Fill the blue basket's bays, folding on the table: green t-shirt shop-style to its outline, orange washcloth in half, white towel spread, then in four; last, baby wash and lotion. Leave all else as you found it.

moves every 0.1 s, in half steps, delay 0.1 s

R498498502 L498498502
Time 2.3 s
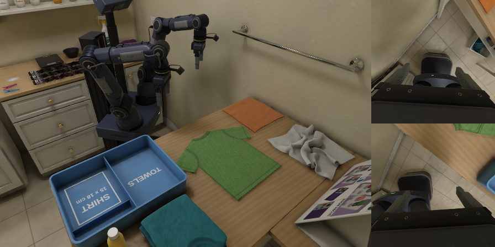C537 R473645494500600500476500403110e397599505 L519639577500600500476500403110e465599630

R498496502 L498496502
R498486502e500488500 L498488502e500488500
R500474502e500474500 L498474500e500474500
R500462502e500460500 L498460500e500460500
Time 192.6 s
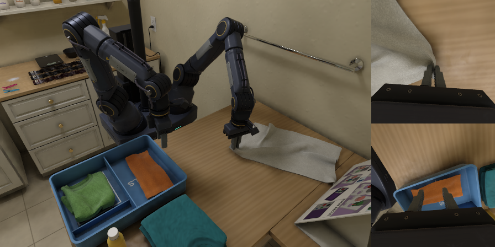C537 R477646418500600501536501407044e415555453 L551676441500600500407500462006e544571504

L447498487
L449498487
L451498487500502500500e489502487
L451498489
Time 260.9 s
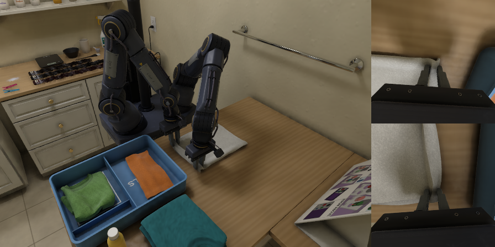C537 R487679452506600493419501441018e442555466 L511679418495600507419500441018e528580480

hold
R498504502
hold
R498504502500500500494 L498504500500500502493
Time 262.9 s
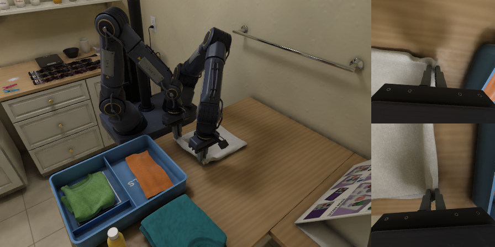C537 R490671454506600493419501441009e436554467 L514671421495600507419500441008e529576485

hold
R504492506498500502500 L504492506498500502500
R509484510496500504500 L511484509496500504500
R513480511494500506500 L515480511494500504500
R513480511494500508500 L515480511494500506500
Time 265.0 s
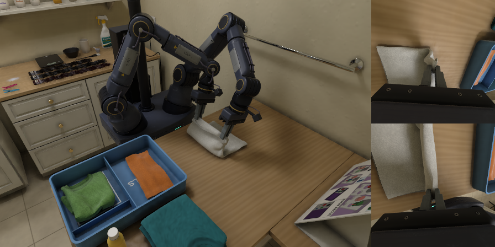C537 R513658471478594473423466446009e458562486 L537658437467594487425466443008e547569515

R523524519493502510500 L523524519491498511500
R521526517495500510500 L523526517493498510500
R519528517493500510500 L521526517493500510500
R519524517492500508500 L519524515492500508500
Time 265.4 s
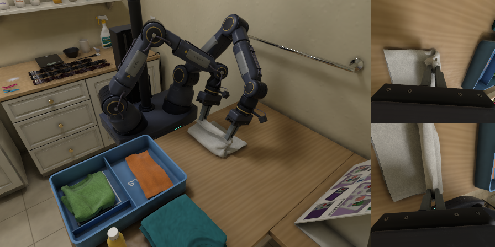C537 R519663474471590468426457448008e468569491 L543664441460590482428457445008e552572519

R519524517 L519524515
R519522515498500502500 L519524515498500502500
R517522513 L517522513
R517522513 L517520513
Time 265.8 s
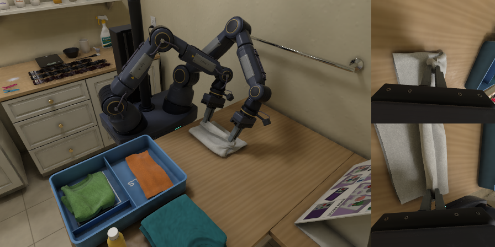C537 R523669478467588465427453449008e474575495 L547669444457588479430453447008e556575520

R515520513 L517518513
R515516513 L515516513
R513514511 L513514511
R511512511 L511512509
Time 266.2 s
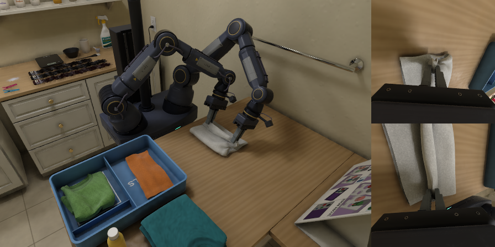C537 R527673480467588465428453449008e479580497 L551673447457588479430453447008e558577521

R504508508 L506508506
hold
hold
hold
R498500500502500498514 L500500502502500498514
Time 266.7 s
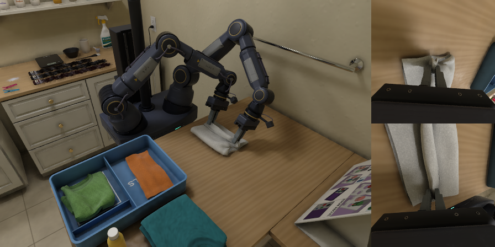C537 R528674481468588465427453449008e480582497 L552674448457588479430453447008e559577521

R500500502504500496520 L502500502502500496520
R502500504506500494500 L502500502506500492500
R504500506507500490500 L504500506507500490500
R508500508511500485500 L508502508511500485500
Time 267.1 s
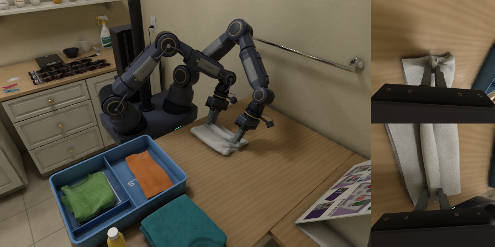C537 R529674482470589467426456448029e479581496 L553674448459589481428456446012e558577521

R513500511513500481500 L511502511513500481500
R517502513515500479500 L515502513515502477500
R519502515517498477500 L519502517517502477500
R521502517519498477500 L521502517519502477500
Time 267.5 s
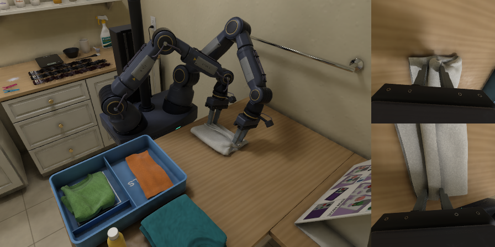C537 R531675484481595475422470445028e476577494 L556675450471595489424470443028e554574518

R523500519519498477500 L523500519517500475500
R523500519517500477500 L523500519517500477500
R523500519515500479500 L525500521515500479500
R523500519511500485500 L523500519511502485500
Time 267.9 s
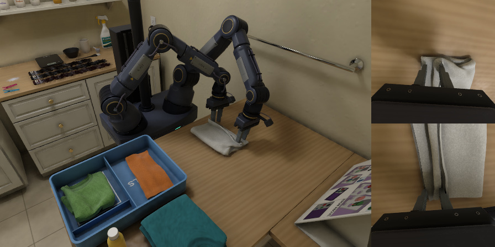C537 R536675487497599487419490442028e474573489 L561675454487599501420490441028e550572514

R523498519507498490500 L521498519507502490500
R521498519 L521498519
R517496515 L517496515
R513490513 L515488511
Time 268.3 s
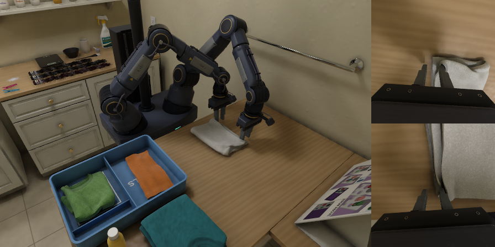C537 R542675491505600493419500441028e474574489 L567675458495600507419500441028e549571514

R511480509 L511480509
R504484506 L504484506
hold
R498498500
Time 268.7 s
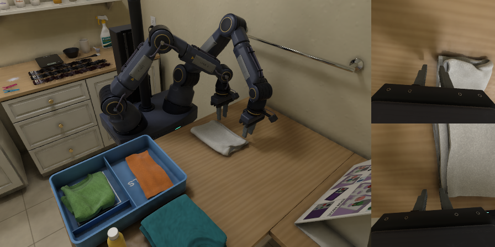C537 R544673493505600493419500441028e474574489 L569673460495600507419500441028e549570516

hold
hold
hold
L496498498
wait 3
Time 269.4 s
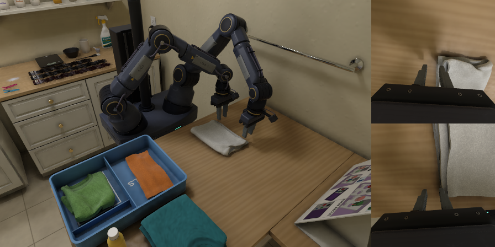C537 R544673493505600493419500441028e474574489 L569673459495600507419500441028e549570516

R498488500498494500506 L500492500500506500505
R496478498498488500500 L502484498500512498504
R494470494496480500500 L504478498498520498500
R491470490496472502508 L504478496498528500500
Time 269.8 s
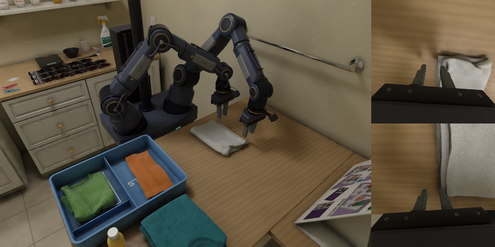C537 R544670493505600492423499436034e474573489 L569671459496600507416500446033e548570516

R491468486496468502500 L508478496498532500500
R487466481494468502503 L510478491498534500504
R483468475494468502500 L511478489498532500500
R481470473494468502503 L515478487498532500506
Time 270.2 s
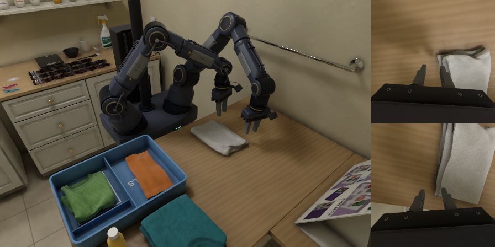C537 R542663489506599490439495421039e470570486 L571667458497600506406499467032e549569518

R478474467496470502500 L517480483498532500500e514510501
R474476465496470502503 L517482481496532500500
R472478461494468502500 L519484481496532500500
R472482463494468502503 L521484479498532498504
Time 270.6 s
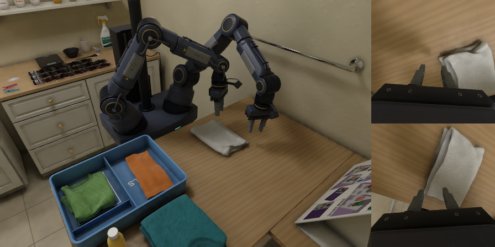C537 R538658482507599488459492409045e465565480 L575663454498600504401498489038e551571518

R474484461494468502500 L521486479498532498500
R474486461494468502503 L521488479498532500500
R472488463494468502500 L521490481498532500500
R472490463494468502503 L521490479496532500504
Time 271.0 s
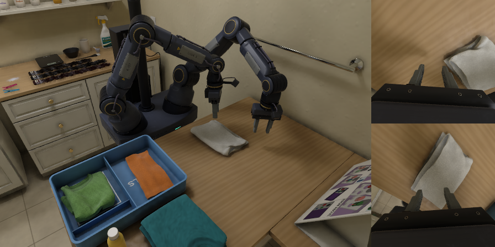C537 R533655475508599486481488403051e459562474 L580660450499600504401498513042e553574516

R474492463496468502500 L517492479496532498500
R476494465496468502503 L517492481498532498500
R478494469494468502500 L517494483498532500500
R478494471494468502503 L515494483496532500504
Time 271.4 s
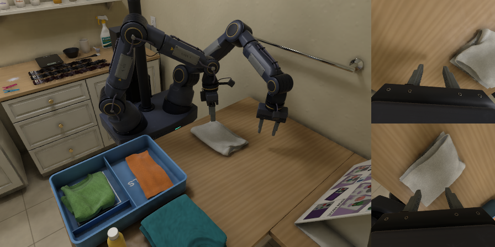C537 R528654467510598485504484401057e454559469 L584659445500600502406499535046e555576514

R483496475494468502500 L511496485496532500500
R485496481496472502500 L509496487498530498500
R489498487496482500500 L506496494498520498500
R494498494498492500500 L500498498
